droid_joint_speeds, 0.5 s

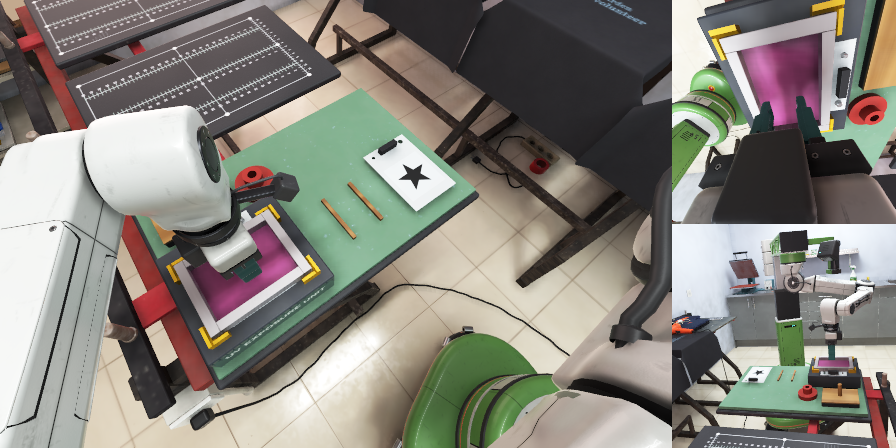R joints -74 80 99 118 -77 -87 -116, 674 89 121, -1 0 -100, 94 -34 -1, 35. Torso joints 438. Base. Head -56 63. Camera 477 143 538, 25 -38 -89, -83 -55 0

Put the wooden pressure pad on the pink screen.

[0.50, 0.03, -0.17, -0.70, -0.11, -0.02, 0.22, 0.59, -0.001, 0.000, 0.000, 0.000, 0.00, 0.00]
